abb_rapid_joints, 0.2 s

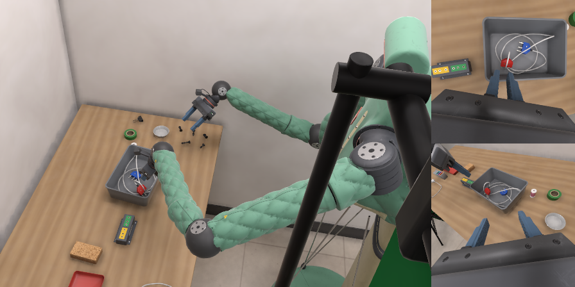R joints 15 15 -6 99 52 -73 137, 826 -188 222, 47 63 -62, 80 -60 0, 64. L joints 63 35 -85 88 48 -61 -129, 889 131 167, 40 -7 -91, -18 -98 0, 16. Torso joints 944. Camera 279 1291 1675, 19 -68 -71, -94 -34 7
T_ROB_R: MoveAbsJ [15.5,15.0,-5.8,98.9,52.5,-73.0,137.1], vmax, fine, tool0;
T_ROB_R: g_MoveTo 63.8;
T_ROB_L: MoveAbsJ [62.5,34.8,-85.5,87.8,48.3,-61.3,-128.9], vmax, fine, tool0;
T_ROB_L: g_MoveTo 16.4;
Set_torso [944.3];

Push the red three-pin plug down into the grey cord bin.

T_ROB_R: MoveAbsJ [15.4,15.0,-5.8,98.9,52.6,-73.0,137.1], vmax, fine, tool0;
T_ROB_L: MoveAbsJ [64.0,29.4,-85.7,78.1,58.0,-65.5,-135.9], vmax, fine, tool0;
